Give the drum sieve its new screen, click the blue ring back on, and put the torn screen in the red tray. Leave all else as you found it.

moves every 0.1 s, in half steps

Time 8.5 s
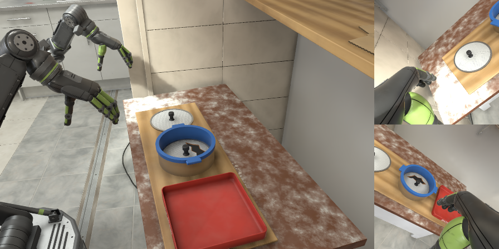C533 R434594408500600500599500516096t515488623i521606624m504606625r487607622l472604602e391584340 L423604521500600499401500485096t515512623i521394624m504394625r487393622l472396602e350599556

R503502499 L503502499
Rt500499499i500502499
Rt500492497i500509496m500505498r500503499
Rt498485492i500516491m500513492r500510495l499505497
Rt499480487i500521485m500518487r500513491l499511492
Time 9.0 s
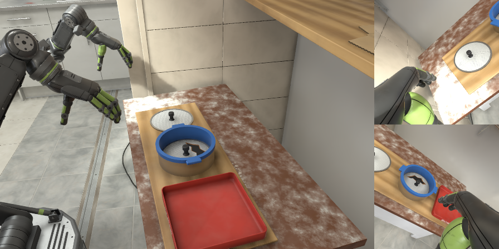C533 R434594408500600500599500516096t514477618i521616620m504615620r487613618l471607600e391584340 L423605521500600499401500485096t515512623i521394624m504394625r487393622l472396602e350599556

Rt499484487i500514488m500517486r500519485l498517485
Rt501491491i500510490m500512491r500514489l499513488
Rr500509493
Rt501499498i500503497l499505494
Rt500501501i500499501m500498501r500499501l500501498
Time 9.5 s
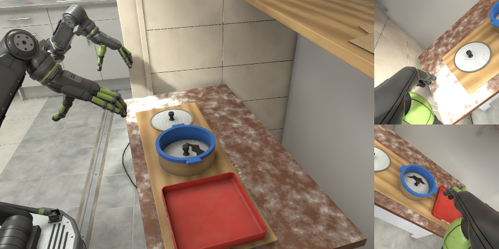C533 R434594407500600500599500516096t515464606i521629607m504630609r487630605l469624585e391584340 L423605521500600499401500485096t515512623i521394624m504394625r487393622l472396602e350599556

R501506513500498500500t500508508i500487510m500487510r500488510l502489511
R498514532500492500500t500512510i500488510r500488510l502491510
R493522555500486500500t500511508i500487509m500488509r500487509l502491508
R488526576500482500500t500508504i500489507m500489507r500491505l501495504
R488530588502480501500t500505502i500494503m500495503r500494503l500494504
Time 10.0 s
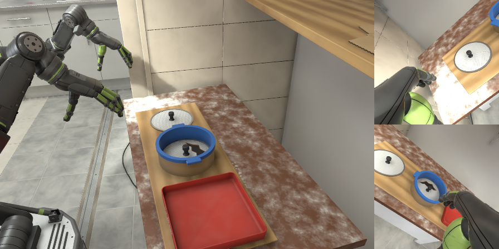C533 R433598419500600499597500525096t515477617i521613620m504614621r487614617l473610598e394585346 L423604521500600499401500485096t515512623i521394624m504394625r487393622l472396602e350599556

R487532592502480501500t500504502i500495503m500495503r500495503
R487532592500480500500t500504503r500497502
R487532592500480500500i500499500m500499500
R488532590502480501500t500508502i500492503m500495501
R490530584503480499500t500503501i501500500m500499500
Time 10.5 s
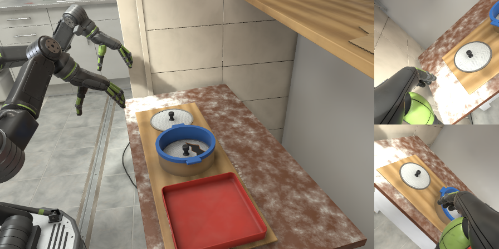C533 R428607446499600500589501545096t515486621i521605624m504607624r487609620l473604602e401588363 L423605521500600499401500485096t515512623i521394624m504394625r487393622l472396602e350599556

R491524568501484498500t500511503i500496502m500498501
R494518549500488500500t500520504i500491502m500495501
R497510527t500497500i500502499m500502500l499504498
R501506510
R502502501503498499500m500504499
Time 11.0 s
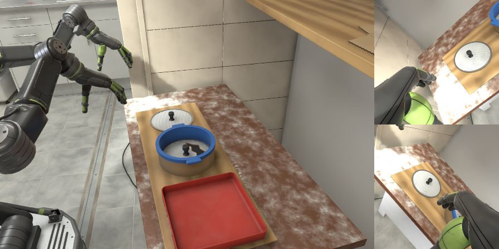C533 R427610456500600500586500551096t515487623i521607623m504609624r487609620l472608600e403589371 L423605521500600499401500485096t515512623i521394624m504394625r487393622l472396602e350599556

Rl500499500
R504502498500500500500l500499500
B502497501
R503502499 B506490502
B513481504
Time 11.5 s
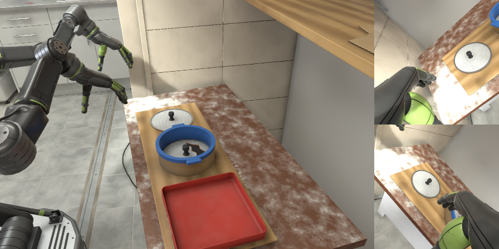C533 R429609454500600500585500552096t515485622i521608623m504609624r487609620l472607600e404590369 L425604520500600499401500484096t515512623i521394624m504394625r487393622l472396602e351599555

R506504494 B519471506
B525463508
B529456509
B533451510
B536447511
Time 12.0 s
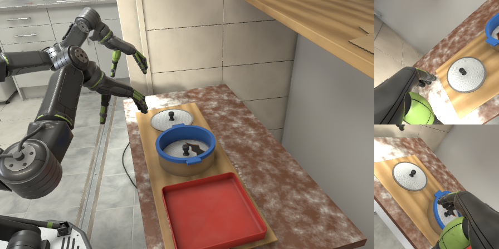C533 R448610437499600500584500555096t515485622i521608623m504609624r487609620l472607600e423590354 L443605502500600500402500481096t515512623i521394624m504394625r487393622l472396602e366599538

B537446512
B536447512
B535449511
B533451510
B529456509
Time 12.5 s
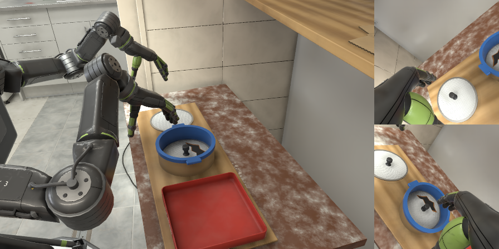C533 R471610420500600500581500558096t515485622i521608623m504609624r487609620l472607600e451589334 L462605484500600499403500477096t515512623i521394624m504394625r487393622l472396602e384599516

B525463508
B520471506
B513480504
B506490502
hold
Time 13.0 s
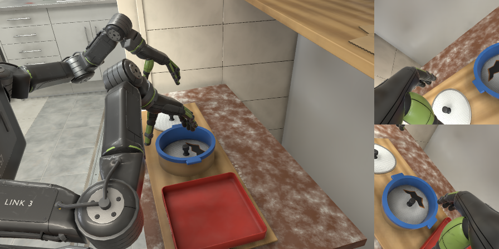C533 R481610412500600500580500560096t515485622i521608623m504609624r487609620l472607600e464589325 L471605476500600500403500475096t515512623i521394624m504394625r487393622l472396602e393599506

hold
hold
hold
hold
hold
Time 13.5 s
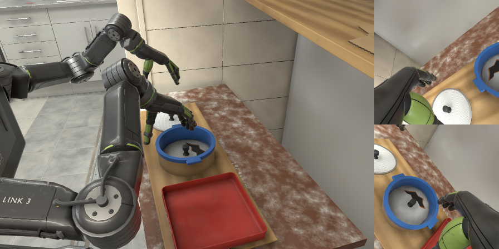C533 R481610413500600500580500560096t515485622i521608623m504609624r487609620l472607600e464589325 L471605477500600499403500475096t515512623i521394624m504394625r487393622l472396602e394599506

hold
R499500502 L499498497t500499500i500501500m500501500r500501500l500501500
R505512518 L500504493499506494500t500489501i500512501m500512500r500512500l500509505
R514526538 L502510489499512487500t500488501i500514501r500512500l500508504
R521540559 L503516488499518480500t500486501i500513500m500512500r500512500
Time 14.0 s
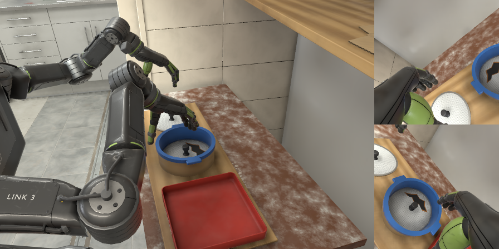C533 R482613417500600500580501560096t515485622i521608623m504609624r487609620l472607600e464590329 L472606476504600498402504480083t515503624i521406625m504404625r487403622l472402606e391601506

R526550573 L505520484498522474500t500487500i500512500m500512500r500512500l501511503
R530554578501500498500 L505522482496524473500t500488500i500512500m500512500r500512500l500513502
R528550574 L505524482496524473500t500488500i500512500m500512500r500512500l500512501
R521538559 L506524480497526472500t500489500i500512500m500512500r500512500
R515526539 L506524480497526472500t500490500i500505500m500512500r500512500l500508499
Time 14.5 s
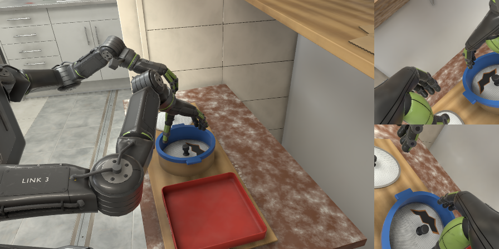C533 R490627437499600499580501560096t515485622i521608623m504609624r487609620l472607600e462594346 L475614471530595491405530503042t515482625i521426625m504424625r488424622l473422610e378608509

R508512517 L504524479498524474500t500492500i500505500m500505500r500505500l500502499
R501502503501500498500 L506524480498524474500t500497500i500503500m500504500r500504500l500503500
R498498499 L508524481497526472500t500501500i500501500m500501500l500502500
L508526481497526472500t500493498i500504499m500504499
L505526482496526473500t500499500i500501500m500501500l500502500
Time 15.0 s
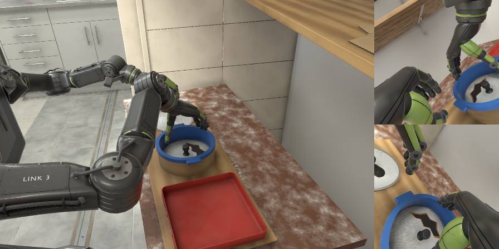C533 R491629439500600500580500560096t515485622i521608623m504609624r487609620l472607600e462595348 L477620466549585479418553523029t515475624i521431625m504431625r488430622l473427609e367614509

L506526480496526473500t500493499i500504500m500502500
L508524481496524473500t500502500i500499500m500499500
L507522483497522476500t500502500i500499500
L506518487499518480500m500499500
L504512491500512486500
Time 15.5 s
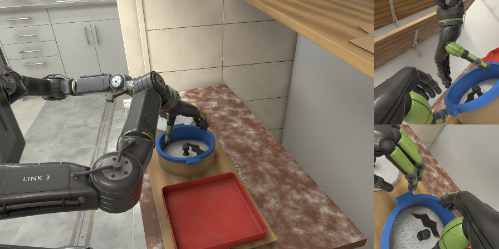C533 R491629439500600500580500560096t515485622i521608623m504609624r487609620l472607600e462595348 L479626462560572466437569535030t515476624i521431625m504430625r488430622l473428609e364618507

L502502494498506492500
hold
hold
L498498496
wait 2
R498496496 L498496496
hold
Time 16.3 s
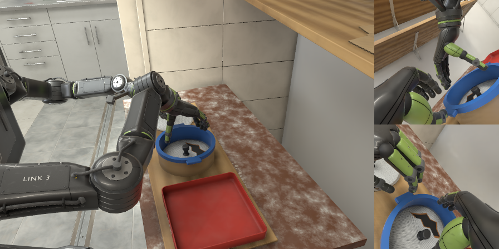C533 R491629439500600500580500560096t515485622i521608623m504609624r487609620l472607600e462595348 L480627461561570464439571535031t515476624i521431625m504430625r488430622l473428609e364621505

L498496496
hold
hold
R499518497 L497514498
R498540496 L497530498
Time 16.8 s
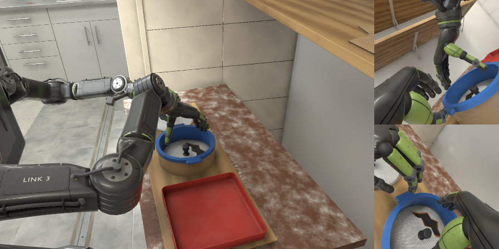C533 R490631438500600500580500560096t515485622i521608623m504609624r487609620l472607600e462595348 L479629461561571464439571535031t515476624i521431625m504430625r488430622l473428609e364622505

R497556498 L501538496
R498560499e491538499 L505534496502500501500e503518488
R498554499 L513522492e513510492
R497540498 L519508486e522508493
R498532496 L520500484e523506494
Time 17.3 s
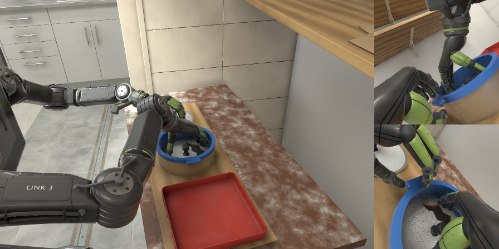C533 R490645439500600500580500560096t515485622i521608623m504609624r487609620l472607600e460603347 L482636460561571464439570536031t515476624i521431625m504430625r488430622l473428609e366626502

R499528497 L519496486e522502495
R498524496 L513492492e516498498
Rt501501500 L511488495e511496502
L508484496e509492504
Rm501501502 L508480496t501495500e507492504
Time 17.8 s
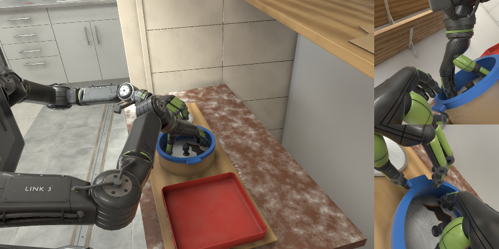C533 R491646439502600501580498559096t514484621i521608623m503609623r487609620l472607600e460604347 L485633458561571464439571536034t515480624i521431625m504430625r488430622l473428609e370626502

Rt502502500 L508478496t501492500e509492504
L505486496e507492504
L504492498t500497500e503494502
Rm501501501 Le502498501
Rt501507502i500498501m500499501
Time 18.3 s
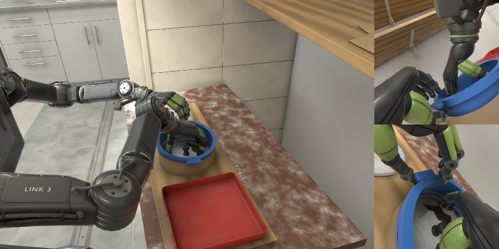C533 R490645439503600501580497559096t514484621i521608623m504609624r487609620l472607600e460604347 L486631457561571464439571536030t515475625i521431625m504430625r488430622l473428609e371624503

Rt501513504i499494502m500497501
Rt501517504i499492502m500496501 Lt500499500
Rt501515503
Rt501513503i500499500 L504500501t501500500
R501524496t501507502i500503499m501497501
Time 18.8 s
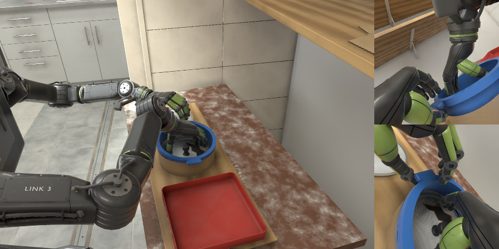C533 R490645439501600500580499560096t514488622i521602624m503609623r487609620l472607600e460604347 L486631457561571464439571536030t515475625i521431625m504430625r488430622l473428609e371624503

Rt501504501i500504499m501498501 L504500501
Rt501502501 Lt500501499
Ri500503499m501499501
Rt501505501i501500500m501498501 Lt499501500
R497520493498500503500i500499500 L501504498
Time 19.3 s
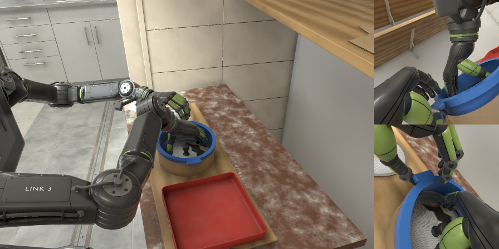C533 R490645439501600500580499559096t514487622i521606623m503609623r487609620l472607600e460604347 L486631457561571464439571536032t515477624i521431625m504430625r488430622l473428609e372624502

R493508488496500507500t501502501i500501500m501501501r500501499l500501500 L497514501
R494494484493500510500t501497499i500505498m500502500r500503499l500502499 L493522503
R494484484493500510500t500493497i500506497m500501499r500503498l500502498 L493522503
R494480487494500508500i500504498m499499500r500502499l500502499 L485514505
R496482492 L471502512t500499500
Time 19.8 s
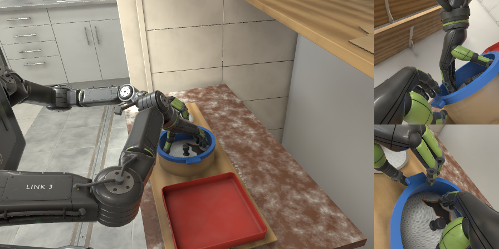C533 R489643436494600496580507560096t515483620i521611621m504612622r487612618l471610598e460602347 L484636459561571464439570536031t515477624i521431625m504430625r488430622l473428609e369627501

Rt500493497i500510494m500509494r500509494l500508493 L463494519502500501500t500501500i500499500m500499500r500499500l500499500
Rt501485492i500515489m500516488r500516488l499512488 L467492524502498504500t500501500
Rt500483487i500515488 L477490521504496512500i500499500
Rt503484485i500510492m500510492r500508493 L486490517507492522500
Rt501483483m500510493r500506495l498508492 L493488514511490527500
